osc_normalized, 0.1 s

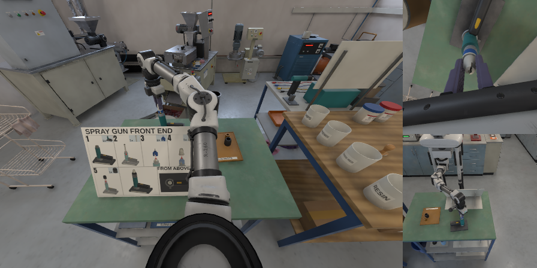R 854 253 194, -1 0 -100, -72 -70 1, 20. Base. Camera 251 3 593, 71 3 -70, 4 -100 0

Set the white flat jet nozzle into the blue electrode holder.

[0.000, 0.000, 0.000, 0.000, 0.000, 0.000, 0.35, 0.000, 0.000, 0.000]
